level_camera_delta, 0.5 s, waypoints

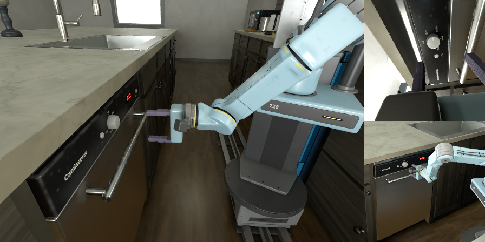R -77 228 456, -100 1 4, 1 100 1, 72. Camera 1033, 1 47 88, 100 -3 0

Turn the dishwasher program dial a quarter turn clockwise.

done
